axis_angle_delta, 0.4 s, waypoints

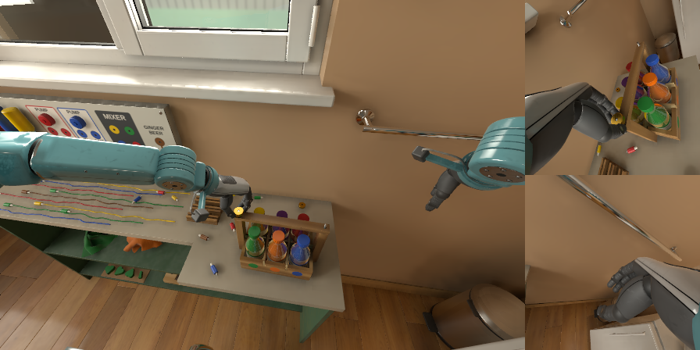R 468 -335 291, 0 0 -100, 77 -64 0, 40, tips 15 20 124, 21 74 126, 4 74 125. L 441 124 199, 0 0 -100, -69 72 0, 19, tips 19 -30 125, 20 -66 127, 4 -60 125. Base. Camera 128 12 641, 72 10 -69, 14 -99 0

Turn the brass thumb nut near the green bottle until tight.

right position: 0.0 0.0 -0.1; rotation: -0.10 0.16 -0.98 0.6; gripper: 4.0; thumb: 0.0 -0.1 0.0; index: 0.0 0.0 0.0; middle: 0.0 0.0 0.0
left position: -0.4 -0.3 0.0; rotation: -0.03 0.03 -1.00 9.8; gripper: 0.4; thumb: -0.2 -1.2 -0.4; index: 0.1 1.3 -0.4; middle: 0.0 0.2 -0.1
base: 0.0 0.0 0.0
